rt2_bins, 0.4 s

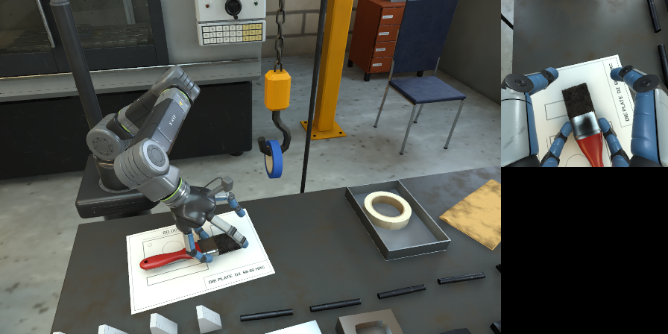R 316 -504 1024, 56 -6 -83, -66 -64 -40, 103, tips 0 -62 146, 62 0 147, -11 57 146, -61 19 144. Camera 268 -1032 1608, 16 79 -60, 98 -20 0

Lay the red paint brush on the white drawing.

0 130 125 167 128 128 128 88 128 128 128 128 128 128 133 131 129 128 121 129
